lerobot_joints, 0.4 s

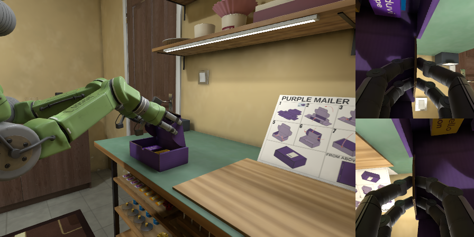R joints -24 -18 27 105 -7 -73 -38, 573 -94 988, 85 -7 -52, 10 99 3, 0, tips 18 -6 145, 18 6 145, -18 7 146, -18 -5 146. L joints -25 -29 48 91 -13 -69 -33, 571 95 987, 85 10 -52, -14 99 -3, 0, tips 19 6 145, 18 -6 145, -18 -6 146, -18 6 146. Torso joints 753. Base. Camera 115 -653 1136, 63 76 -16, 77 -64 1
{"right_j1.pos": -23.7, "right_j2.pos": -17.8, "right_j3.pos": 27.0, "right_j4.pos": 105.4, "right_j5.pos": -7.3, "right_j6.pos": -73.2, "right_j7.pos": -38.1, "right_grip.pos": 0, "right_thumb_x.pos": 18.4, "right_thumb_y.pos": -6.3, "right_thumb_z.pos": 145.4, "right_index_x.pos": 18.4, "right_index_y.pos": 5.7, "right_index_z.pos": 145.3, "right_middle_x.pos": -18.4, "right_middle_y.pos": 6.8, "right_middle_z.pos": 145.8, "right_ring_x.pos": -18.4, "right_ring_y.pos": -5.3, "right_ring_z.pos": 145.8, "left_j1.pos": -25.1, "left_j2.pos": -29.3, "left_j3.pos": 47.8, "left_j4.pos": 90.8, "left_j5.pos": -13.0, "left_j6.pos": -69.4, "left_j7.pos": -33.3, "left_grip.pos": 0, "left_thumb_x.pos": 18.7, "left_thumb_y.pos": 6.3, "left_thumb_z.pos": 145.1, "left_index_x.pos": 18.4, "left_index_y.pos": -5.7, "left_index_z.pos": 145.4, "left_middle_x.pos": -18.4, "left_middle_y.pos": -6.0, "left_middle_z.pos": 146.0, "left_ring_x.pos": -18.4, "left_ring_y.pos": 6.0, "left_ring_z.pos": 146.1, "t1.pos": 753.1, "forward.pos": 0.0, "left.pos": 0.0, "turn_left.pos": 0.0}

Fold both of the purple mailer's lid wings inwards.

{"right_j1.pos": -27.0, "right_j2.pos": -21.5, "right_j3.pos": 19.1, "right_j4.pos": 106.9, "right_j5.pos": -28.9, "right_j6.pos": -54.0, "right_j7.pos": -27.7, "right_grip.pos": 0, "right_thumb_x.pos": 18.5, "right_thumb_y.pos": 22.3, "right_thumb_z.pos": 126.2, "right_index_x.pos": 18.4, "right_index_y.pos": -32.9, "right_index_z.pos": 116.0, "right_middle_x.pos": -18.4, "right_middle_y.pos": -33.6, "right_middle_z.pos": 114.5, "right_ring_x.pos": -18.4, "right_ring_y.pos": 33.9, "right_ring_z.pos": 115.5, "left_j1.pos": -28.6, "left_j2.pos": -31.6, "left_j3.pos": 38.4, "left_j4.pos": 93.8, "left_j5.pos": -34.5, "left_j6.pos": -53.7, "left_j7.pos": -21.1, "left_grip.pos": 0, "left_thumb_x.pos": 19.3, "left_thumb_y.pos": -20.8, "left_thumb_z.pos": 127.0, "left_index_x.pos": 17.4, "left_index_y.pos": 33.2, "left_index_z.pos": 116.5, "left_middle_x.pos": -19.4, "left_middle_y.pos": 35.7, "left_middle_z.pos": 112.1, "left_ring_x.pos": -19.4, "left_ring_y.pos": -33.4, "left_ring_z.pos": 116.8, "t1.pos": 753.0, "forward.pos": -0.1, "left.pos": 0.0, "turn_left.pos": 0.0}
